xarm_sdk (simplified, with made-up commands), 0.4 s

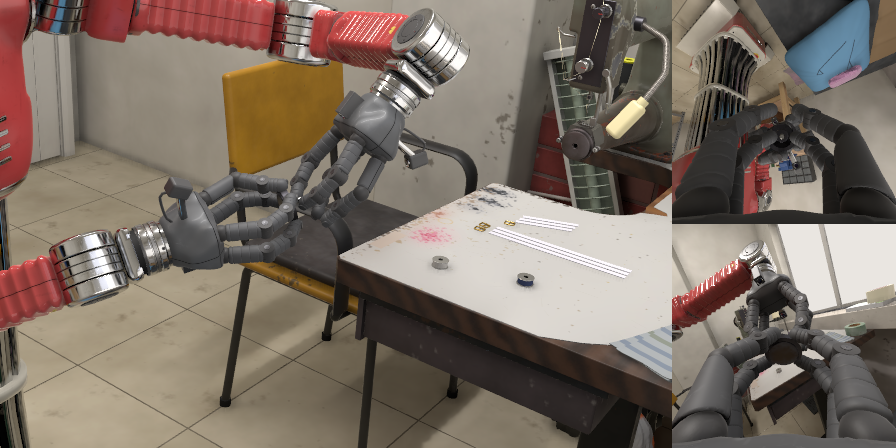R 492 212 175, 48 85 22, 86 -41 -29, 8, tips 21 -10 143, 18 14 144, -18 20 146, -18 -21 146. L 513 244 172, -23 -61 -76, 84 -51 16, 15, tips 18 16 147, 18 -15 147, -18 -15 147, -18 15 146. Camera 1112 -576 608, -52 75 -41, 80 59 7
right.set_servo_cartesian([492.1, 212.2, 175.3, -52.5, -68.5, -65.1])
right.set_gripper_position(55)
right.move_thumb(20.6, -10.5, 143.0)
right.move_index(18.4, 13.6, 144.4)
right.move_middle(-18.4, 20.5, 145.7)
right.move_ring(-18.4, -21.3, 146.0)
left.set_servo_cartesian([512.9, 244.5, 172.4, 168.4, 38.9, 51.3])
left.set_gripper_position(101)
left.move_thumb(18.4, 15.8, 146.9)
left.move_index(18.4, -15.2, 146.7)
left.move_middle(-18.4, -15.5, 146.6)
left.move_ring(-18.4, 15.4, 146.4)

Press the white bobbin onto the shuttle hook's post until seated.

right.set_servo_cartesian([492.2, 212.2, 175.4, -52.5, -68.5, -65.1])
right.set_gripper_position(0)
right.move_thumb(18.5, 7.3, 133.0)
right.move_index(18.4, -19.8, 123.7)
right.move_middle(-18.4, -17.4, 125.5)
right.move_ring(-18.4, 18.7, 124.0)
left.set_servo_cartesian([532.7, 286.4, 180.4, 168.1, 33.0, 49.8])
left.set_gripper_position(176)
left.move_thumb(18.4, 22.4, 146.9)
left.move_index(18.4, -22.0, 146.7)
left.move_middle(-18.4, -22.2, 146.6)
left.move_ring(-18.4, 22.1, 146.4)
